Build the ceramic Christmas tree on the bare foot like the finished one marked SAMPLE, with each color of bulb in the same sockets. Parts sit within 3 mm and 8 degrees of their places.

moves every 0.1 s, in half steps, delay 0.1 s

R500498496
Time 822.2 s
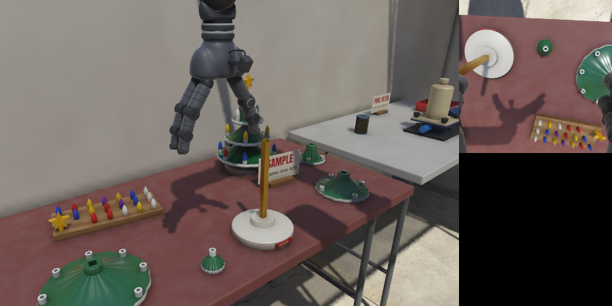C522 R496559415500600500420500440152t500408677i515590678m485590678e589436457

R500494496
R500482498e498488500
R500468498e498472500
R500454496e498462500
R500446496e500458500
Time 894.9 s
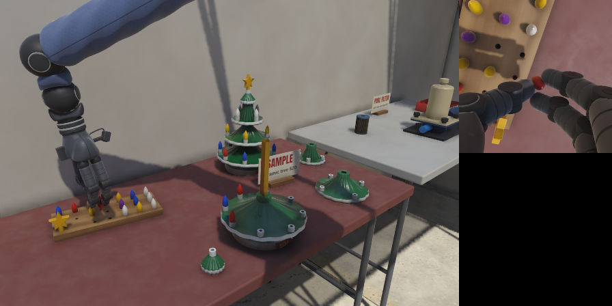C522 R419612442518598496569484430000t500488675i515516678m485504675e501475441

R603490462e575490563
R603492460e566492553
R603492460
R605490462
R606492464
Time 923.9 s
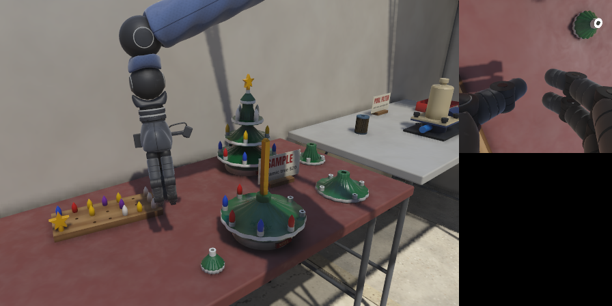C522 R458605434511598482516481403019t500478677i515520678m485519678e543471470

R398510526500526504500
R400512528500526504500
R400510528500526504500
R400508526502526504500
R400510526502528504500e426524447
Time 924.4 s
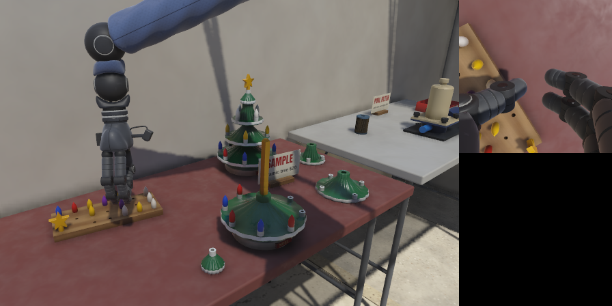C522 R430608442505598480493480402019t500478677i515520678m485519678e525477460

R400510526502528506500
R400508526502526506500
R400508526500526504500
R404510525500526504500
R409514523502524504500e402534393
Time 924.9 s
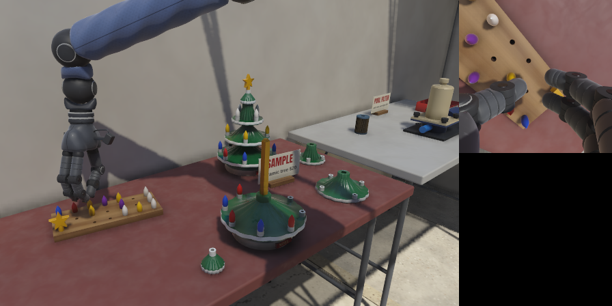C522 R403612450497598478470479407019t500478677i515520678m485519678e504484442

R421510520504522504500e408526391
R433506515504518504500e415534384
R447508514502516504500e425554379
R461514509502510504500e444562392
R476518504504506502500e466564414
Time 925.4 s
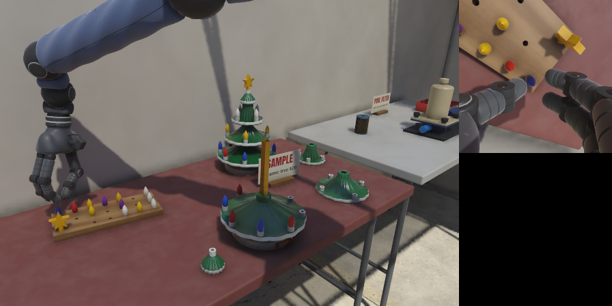C522 R386615456493598479456478413019t500478677i515520678m485519678e487490421

R492510499e484546447
Re494528474
hold
hold
R508508495e506512502
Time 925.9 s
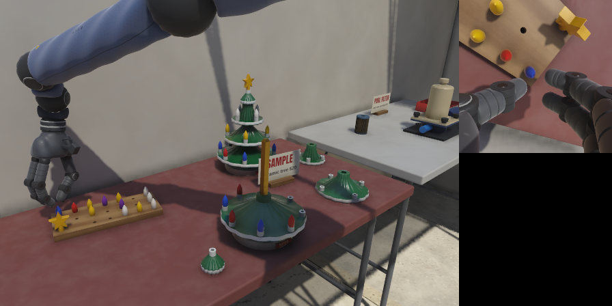C522 R383618456492598481455479413019t500478677i515520678m485519678e482497410

R508522495e508516503
R510530497500500502500e508530495
R508530495t500501500i500499500m500499500e505538488
R508520495t500504499i500497499m500497499e505534488
R508508495t500501500i500499500m500499500e503528488
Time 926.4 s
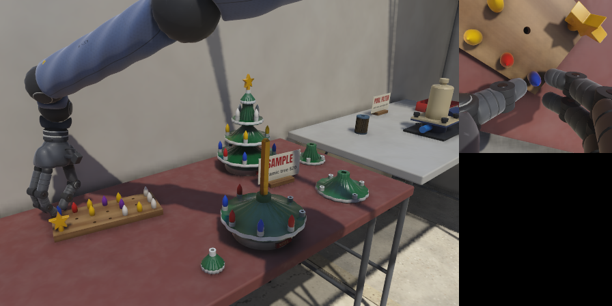C522 R383625456492598481455479413016t500480676i515519678m485519678e483500411

Rt500502499i500497499m500498499e503526488
Rt500504499i500496499m500496499
Rt500507498i500494498m500494498
R508500493t500506498i500495498
R508494493t500505499i500495499m500496499
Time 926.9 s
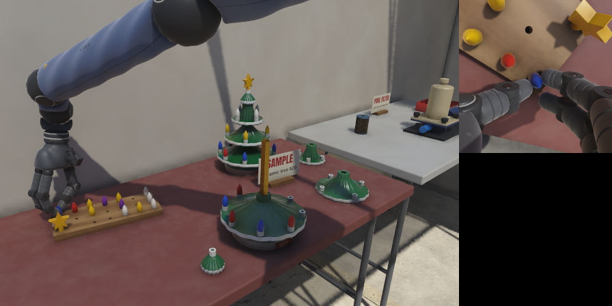C522 R383626457492598481455479413006t500486674i515516677m485513676e483501410

R508470493
R510448495500502500500i500494498
R521432492t500504499i500493498m500498500
R539434483
R557446478t500505498i500493498
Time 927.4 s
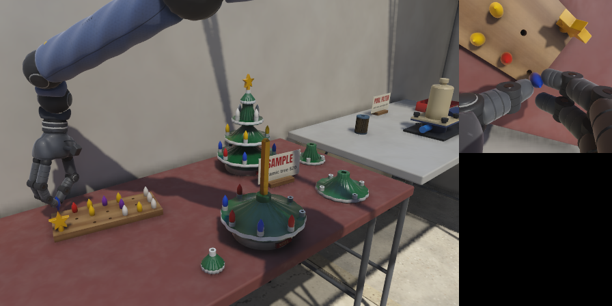C522 R386615455491598482455479413004t500486675i515515678m485510676e490485426

R570468473m500498500e567470589
R574478468i500492498
R583482462
R597482457t500505498
R605484454
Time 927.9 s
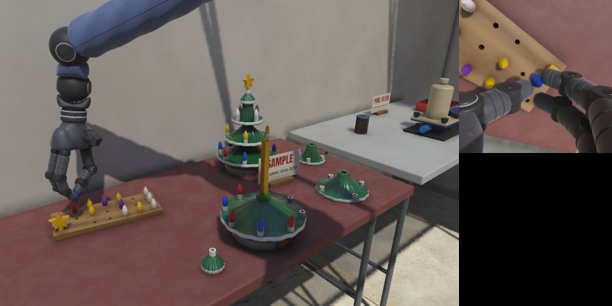C522 R406608446491598482455480413003t500486675i515515678m485508676e513475452

R609484454e581484562
R609486454
R609486454
R609488454
R607486454e575494539
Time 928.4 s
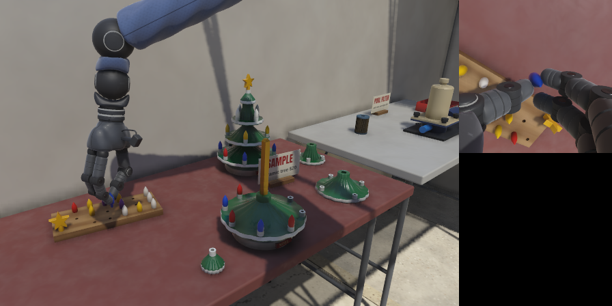C522 R434604434491598482455479413003t500486675i515515678m485508676e538471468

R607486454e575490535
R609486454e570494531
R609488454e574500529
R609486456e570500525
R609486458500500498500e572500523
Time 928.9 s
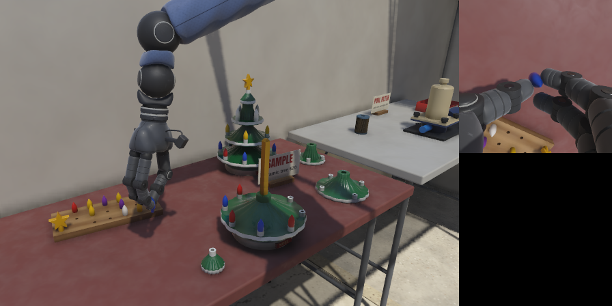C522 R461601422491598482455479413003t500486675i515515678m485508676e559468476

R609486460e578496522
R612488464e580496520
R612486468e584500518
R612484476i500491497e587496516
R613484482
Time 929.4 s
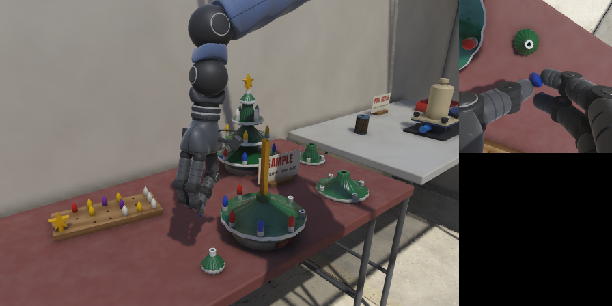C522 R490597413491598482455480413003t500486675i515515678m485508676e581467481

R614484490
R614484500
R609484516
R605486532
R598488553
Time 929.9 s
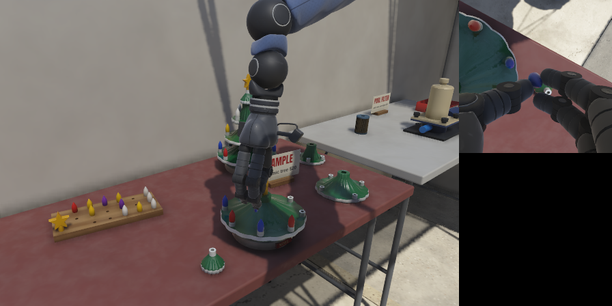C522 R520593415491598481455479413002t500486675i515515678m485508676e612466482

R589490570
R580498576
R576510579
R565532571e580498476
R554554558e551504484
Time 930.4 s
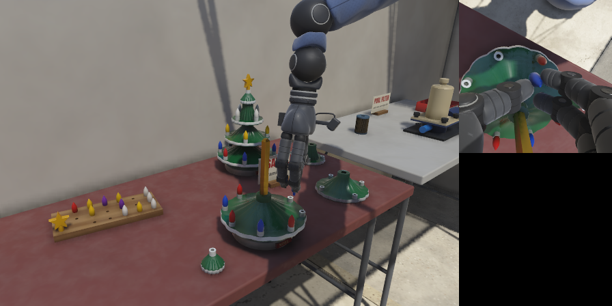C522 R541596434491598481455479413002t500486675i515515678m485508676e642464476

R535558536
R517548517
R506528504
hold
R502498496
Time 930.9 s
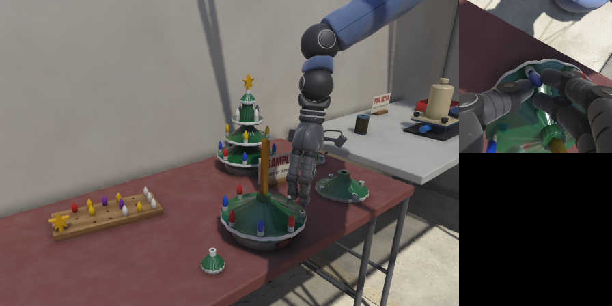C522 R546607439491598481455479413002t500486675i515515678m485508676e643465475

hold
hold
R496498498496500498500
R494500500492500495500
R494502500492500495500
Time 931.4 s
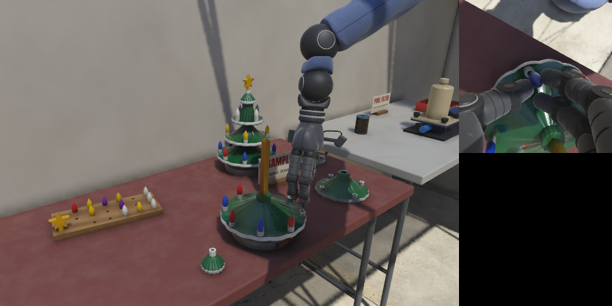C522 R545607439493597478454477414002t500486675i515515678m485508676e641465476

R498504498
R502506496
R502508498
R502508498
R502508498
